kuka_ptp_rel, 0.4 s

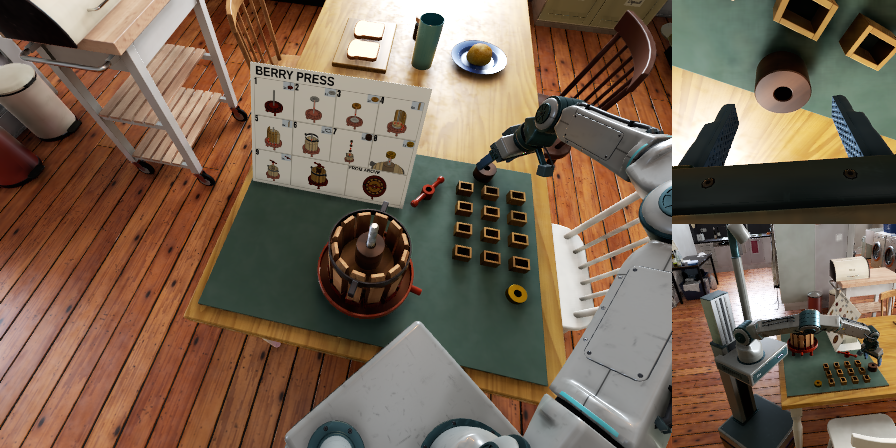R joints -9 68 43 64 -37 47 -23, 650 392 85, 8 29 -95, -94 33 2, 77. Torso joints 521. Base. Head 52 61. Camera -36 203 764, 30 38 -87, 79 -61 0

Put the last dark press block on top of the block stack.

PTP_REL {A1 -0.97, A2 1.51, A3 -0.40, A4 -1.73, A5 -0.15, A6 -0.07, A7 -0.21}
